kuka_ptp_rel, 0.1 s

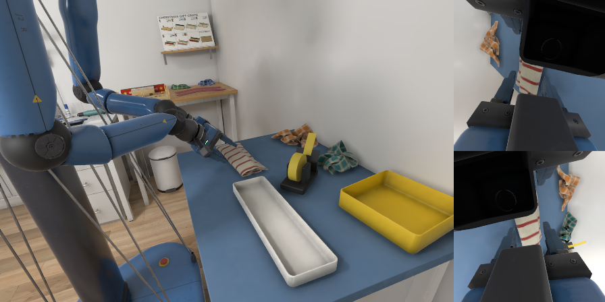R joints -45 -15 100 -30 -44 -41, 419 13 62, 71 22 -67, 67 8 74, 57. L joints -31 -25 107 -31 -41 -40, 407 106 62, 74 -5 -67, -67 -8 -74, 56. Torso joints 753. Base. Camera 275 -688 397, 18 89 -42, 97 -24 -10

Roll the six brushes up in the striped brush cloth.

R: PTP_REL {A1 1.49, A2 1.27, A3 1.24, A4 4.90, A5 -4.47, A6 -4.35}
R: GRIP(66.7)
L: PTP_REL {A1 1.91, A2 0.90, A3 1.72, A4 5.26, A5 -4.33, A6 -5.06}
L: GRIP(66.1)
